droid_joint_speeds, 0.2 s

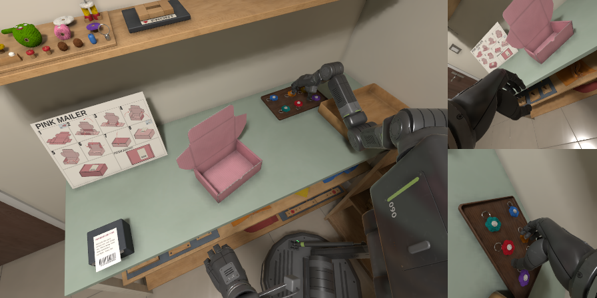R joints -7 34 66 88 31 -78 -31, 204 -742 895, -11 -17 -98, 86 -50 -1, 62, tips 14 8 125, 21 85 126, 4 85 125, -13 85 121, -28 88 109. L joints 60 55 -69 122 63 -51 16, 420 113 984, 9 -11 -99, -64 76 -14, 40, tips 15 -20 124, 21 -74 125, 4 -75 126, -12 -75 121, -28 -76 110. Torso joints 354. Base. Camera 387 203 1640, 15 -58 -80, -98 -20 -4

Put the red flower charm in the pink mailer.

[0.10, -0.18, -0.07, -0.23, -0.11, 0.32, -0.16, 0.35, 0.000, 0.000, 0.000, 0.000, 0.000, 0.000, 0.000, 0.000, 0.000, 0.000, 0.000, 0.000, 0.000, 0.000, 0.000, 0.00, 0.00, 0.00, 0.00, 0.00, 0.00, 0.00, 0.58, 0.000, 0.000, 0.000, 0.000, 0.000, 0.000, 0.000, 0.000, 0.000, 0.000, 0.000, 0.000, 0.000, 0.000, 0.000, -0.002, 0.000, 0.000, 0.00]
